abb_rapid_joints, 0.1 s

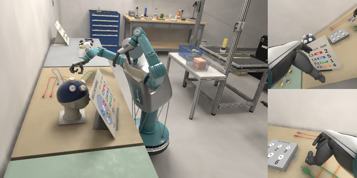R joints 125 70 -83 126 63 -62 100, 630 -224 108, 28 55 -79, 91 -40 5, 15, tips 17 26 106, 17 68 107, 6 43 74. L joints 167 45 -69 108 111 -115 70, 429 194 326, 0 0 -100, -100 0 0, 96, tips 15 12 123, 21 -106 124, 4 -106 125. Torso joints 34. Base. Camera 1028 1350 793, -47 -76 -45, -87 49 8
T_ROB_R: MoveAbsJ [124.8,69.6,-83.3,125.6,63.3,-62.3,99.7], vmax, fine, tool0;
T_ROB_R: g_MoveTo 15.0;
T_ROB_R: Set_thumb [16.9,25.6,106.1];
T_ROB_R: Set_index [17.2,67.7,107.1];
T_ROB_R: Set_middle [6.3,43.5,73.9];
T_ROB_L: MoveAbsJ [166.8,44.6,-69.2,108.2,110.8,-115.1,70.2], vmax, fine, tool0;
T_ROB_L: g_MoveTo 96.0;
T_ROB_L: Set_thumb [15.2,12.0,123.1];
T_ROB_L: Set_index [21.2,-105.7,124.2];
T_ROB_L: Set_middle [4.1,-106.2,125.3];
Set_torso [33.6];
Set_base [0.0,0.0,0.0];

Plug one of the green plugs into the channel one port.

T_ROB_R: MoveAbsJ [121.2,72.3,-84.0,129.8,56.8,-61.7,108.5], vmax, fine, tool0;
T_ROB_R: g_MoveTo 16.2;
T_ROB_R: Set_thumb [17.0,24.9,106.8];
T_ROB_R: Set_index [16.9,69.3,107.8];
T_ROB_R: Set_middle [6.3,43.5,74.4];
Set_base [-0.1,-0.1,0.0];
